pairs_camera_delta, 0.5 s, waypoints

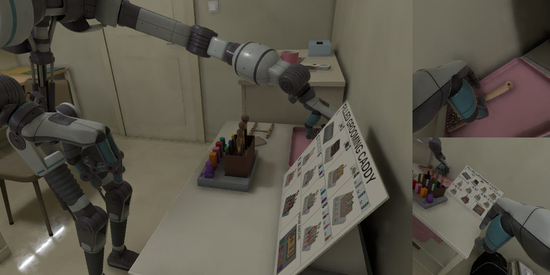R -209 84 585, 29 87 40, 95 -22 -22, 13, tips 21 34 153, 23 82 155, 9 55 93. L 425 14 1016, 8 89 45, -94 -7 32, 14, tips 24 -34 133, 26 -83 135, 9 -55 92. Base. Camera 528, -7 -90 -44

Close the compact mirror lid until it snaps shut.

R: position x=+0 y=+0 z=+0 grip=+1 thumb thumb_x=+0 thumb_y=+0 thumb_z=+0 index index_x=-1 index_y=-1 index_z=+0 middle middle_x=+0 middle_y=-1 middle_z=+0 | L: position x=-13 y=-12 z=-3 rotation rx=+0.0 ry=+0.0 rz=+0.1 grip=+1 thumb thumb_x=+0 thumb_y=+0 thumb_z=+0 index index_x=+0 index_y=+1 index_z=+0 middle middle_x=+0 middle_y=+0 middle_z=+0 | base forward=+0 left=+0 turn_left=+0.0
